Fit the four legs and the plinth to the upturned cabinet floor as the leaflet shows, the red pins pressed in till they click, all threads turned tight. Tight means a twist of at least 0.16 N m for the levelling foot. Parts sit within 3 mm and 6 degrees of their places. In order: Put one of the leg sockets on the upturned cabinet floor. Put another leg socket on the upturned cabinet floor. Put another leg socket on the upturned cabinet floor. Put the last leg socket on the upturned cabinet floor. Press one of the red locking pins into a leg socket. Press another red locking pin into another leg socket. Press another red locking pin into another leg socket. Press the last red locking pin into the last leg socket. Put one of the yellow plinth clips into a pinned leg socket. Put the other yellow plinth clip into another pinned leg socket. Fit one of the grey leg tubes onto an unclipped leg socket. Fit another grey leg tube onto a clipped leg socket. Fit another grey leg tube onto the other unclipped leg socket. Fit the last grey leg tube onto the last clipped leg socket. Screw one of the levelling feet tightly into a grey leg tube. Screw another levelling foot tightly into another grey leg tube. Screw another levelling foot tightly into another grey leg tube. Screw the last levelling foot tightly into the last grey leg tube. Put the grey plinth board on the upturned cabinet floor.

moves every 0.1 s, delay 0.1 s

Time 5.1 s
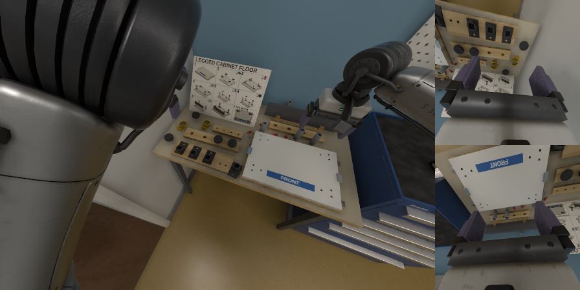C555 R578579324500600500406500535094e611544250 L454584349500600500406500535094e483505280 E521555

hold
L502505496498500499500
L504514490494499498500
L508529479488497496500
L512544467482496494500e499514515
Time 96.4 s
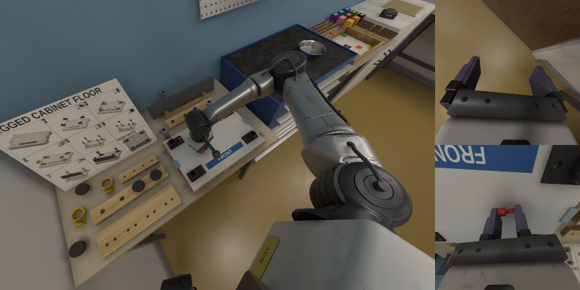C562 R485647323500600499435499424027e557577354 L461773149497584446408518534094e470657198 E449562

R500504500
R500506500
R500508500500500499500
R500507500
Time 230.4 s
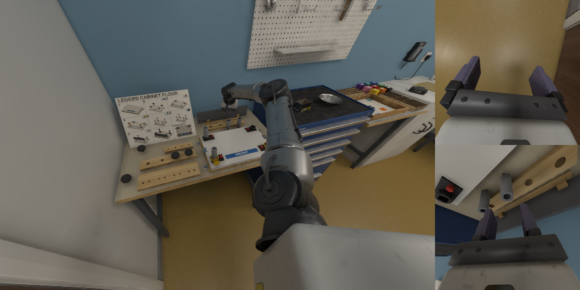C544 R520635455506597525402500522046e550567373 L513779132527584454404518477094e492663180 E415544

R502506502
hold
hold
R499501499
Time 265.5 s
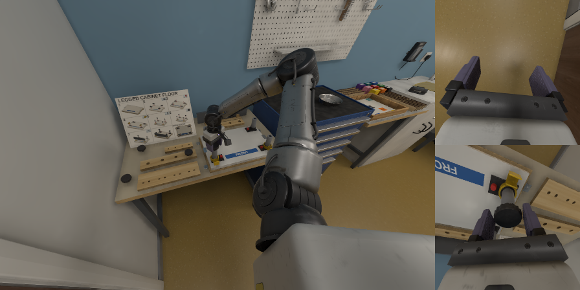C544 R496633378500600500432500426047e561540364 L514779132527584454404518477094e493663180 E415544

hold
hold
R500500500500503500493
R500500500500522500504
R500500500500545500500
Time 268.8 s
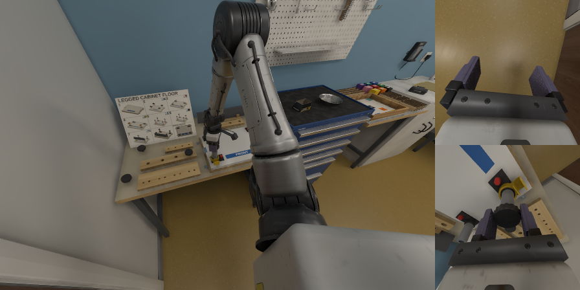C544 R496634378500600500478500403046e512513347 L514779132527584454404518477094e493663180 E415544

R500500501500500500510
hold
hold
hold
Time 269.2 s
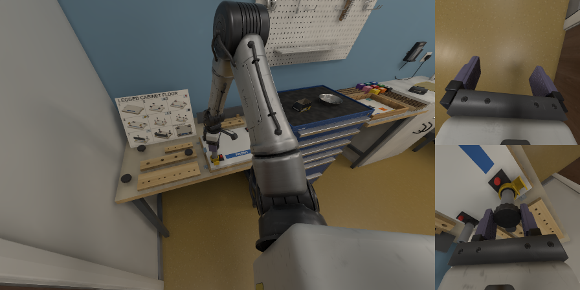C544 R496634378500600500477500403050e512514348 L514779132527584454404518477094e493663180 E415544

R500500499500488500500
R500500499500465500500
R500500500500448500500
R501501500500441500500
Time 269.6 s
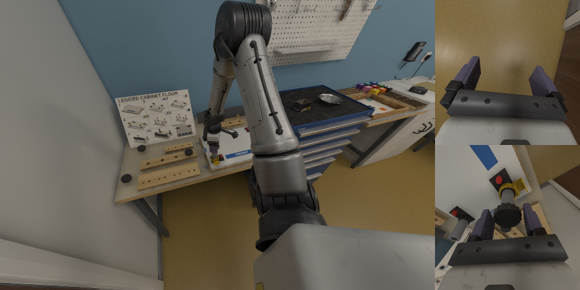C544 R496634378500600500500500400056e514514348 L514779132527584454404518477094e493663180 E415544

R500500500500440500500
R500500499500440500500e529507511
R500500500500440500500
R501500500500440500500
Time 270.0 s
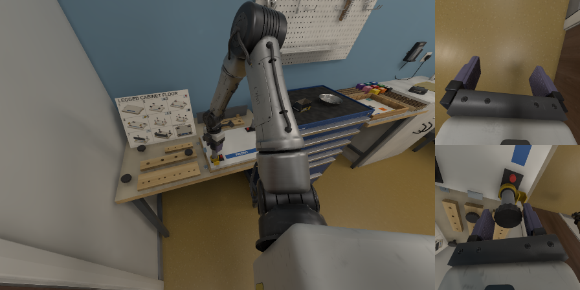C544 R496634378500600500584500445056e528516353 L514779132527584454404518477094e493663180 E415544

R500500500500440500500
R500500500500441500500
R500500500500441500500
R500500500500440500500
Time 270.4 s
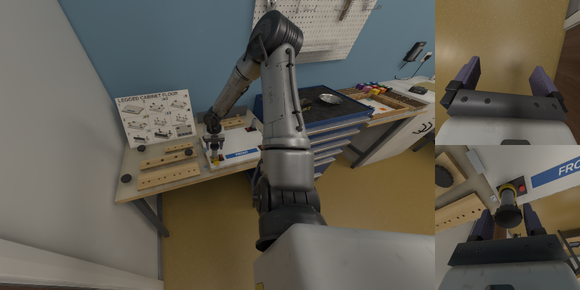C544 R496634378500600500598500519056e537520357 L514779132527584454404518477094e493663180 E415544

R500501500500440500500
R500500500500440500500
R500500500500440500500
R500500500500440500500
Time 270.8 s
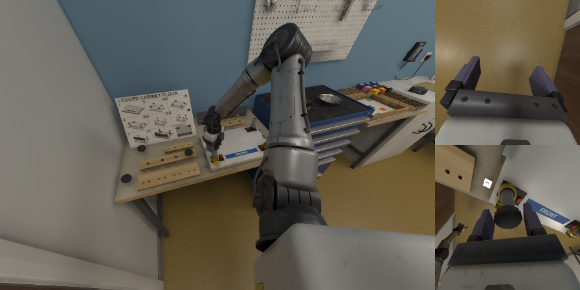C544 R496634378500600500547500588056e547527360 L514779132527584454404518477094e493663180 E415544

R500500500500440500500
R500500500500440500500
R500501500500440500500
R500500500500440500500
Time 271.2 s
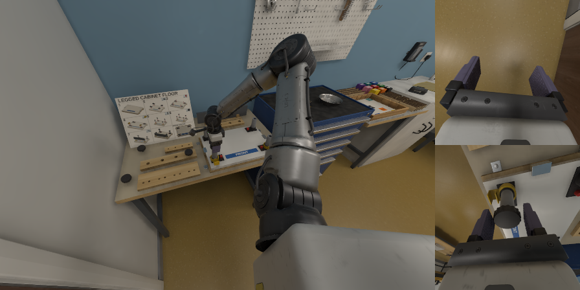C544 R496634378500600500452500588056e555533362 L514779132527584454404518477094e493663180 E415544

R500500500500440500500
R500500500500440500500
R500500500500440500500
R500500500500440500500
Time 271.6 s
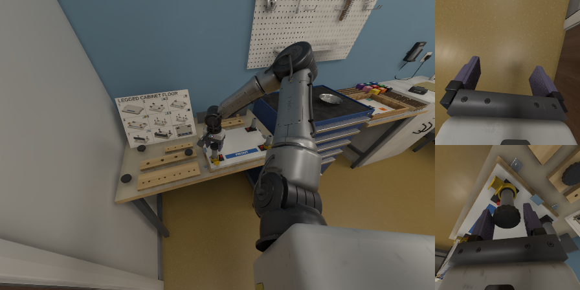C544 R496634378500600500402500518056e559537363 L514779132527584454404518477094e493663180 E415544

R500500500500440500500
R500500500500440500500
R500500500500451500500
R500500500500474500500
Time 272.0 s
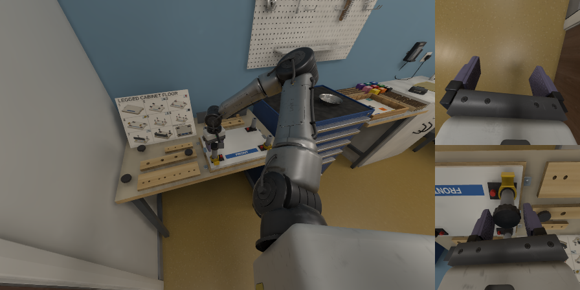C544 R496634378500600500417500444056e561540364 L514779132527584454404518477094e493663180 E415544

R500500500500492500500
R500500500
hold
R500500500500500500485
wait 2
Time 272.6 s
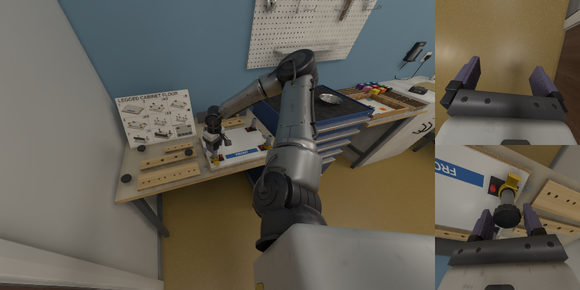C544 R496634378500600500432500426056e561540364 L514779132527584454404518477094e493663180 E415544

hold
hold
hold
R500500500501512500500
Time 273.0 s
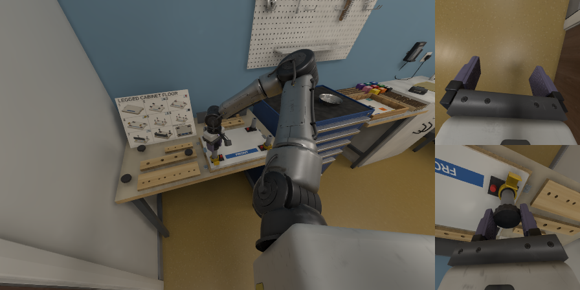C544 R496634378500600500432500426046e561540364 L514779132527584454404518477094e493663180 E415544

R500500500500535500494
R500500500500553500500
R500500500500559500500
R500500500500560500500
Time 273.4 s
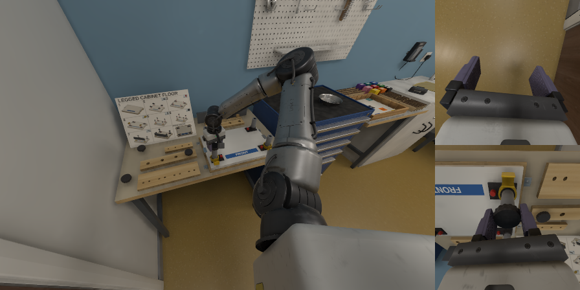C544 R496634378500600500407500463046e560539364 L514779132527584454404518477094e493663180 E415544

R499500501500560500500
R499500501500560500500
R500500501500560500500
R500500500501560500500
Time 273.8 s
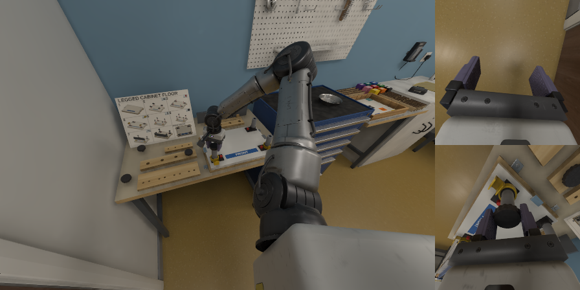C544 R496634378500600500412500548046e557535363 L514779132527584454404519477094e493663180 E415544

R500500500501561500500
R500500501501561500500
R500500501500560500500
R500500501500560500500
